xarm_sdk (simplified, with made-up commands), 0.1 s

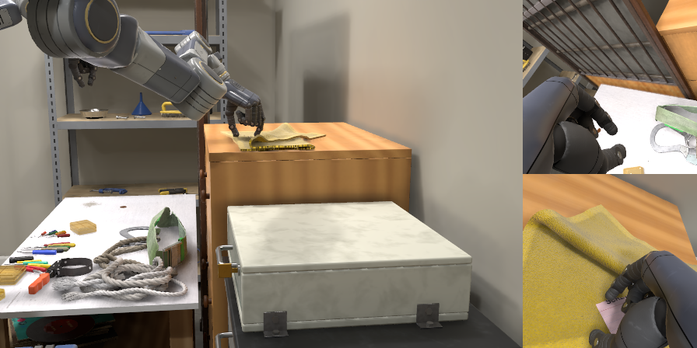R 663 -45 1067, 16 7 -98, 46 -89 1, 22, tips 15 20 124, 16 72 125, 6 43 74, -10 40 66, -21 39 60. L 510 391 1186, 14 1 -99, -99 -9 -14, 4, tips 15 -33 124, 16 -60 125, 6 -43 75, -10 -40 66, -21 -39 60. Camera -420 -944 1236, 77 61 -19, 62 -79 0
right.set_servo_cartesian([662.8, -44.9, 1066.6, 179.2, -10.3, 27.8])
right.set_gripper_position(198)
right.move_thumb(15.2, 20.3, 124.1)
right.move_index(15.6, 72.2, 124.8)
right.move_middle(6.5, 43.1, 74.4)
right.move_ring(-9.6, 40.5, 66.3)
right.move_little(-21.1, 39.1, 59.7)
left.set_servo_cartesian([510.2, 391.1, 1185.9, -171.8, -0.3, -84.9])
left.set_gripper_position(33)
left.move_thumb(15.2, -33.1, 124.0)
left.move_index(15.6, -60.3, 125.0)
left.move_middle(5.8, -43.3, 74.8)
left.move_ring(-9.6, -40.0, 65.9)
left.move_little(-21.0, -39.0, 59.5)

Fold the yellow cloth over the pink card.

right.set_servo_cartesian([664.0, -47.9, 1057.9, 179.5, -9.9, 27.9])
right.set_gripper_position(297)
right.move_thumb(15.2, 12.3, 124.1)
right.move_index(14.6, 81.2, 124.8)
right.move_middle(6.4, 43.1, 74.5)
right.move_ring(-9.6, 40.5, 66.4)
right.move_little(-20.6, 39.1, 59.3)
left.set_servo_cartesian([511.4, 390.8, 1185.7, -171.9, -0.3, -84.9])
left.move_thumb(15.2, -32.8, 124.0)
left.move_index(15.2, -60.8, 125.0)
left.move_middle(5.7, -43.4, 74.1)
left.move_ring(-9.6, -39.9, 65.8)
left.move_little(-21.6, -38.8, 59.5)
